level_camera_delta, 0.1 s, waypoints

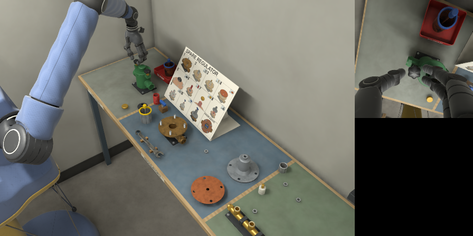R -255 1073 1639, 0 100 -1, 78 -1 -63, 40, tips 0 -32 177, 15 30 178, -15 31 178. Base. Camera 1233, -2 68 73, 100 2 0

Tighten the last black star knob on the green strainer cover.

R501501500500501500498t500503500i500497500m500498500 B500500500
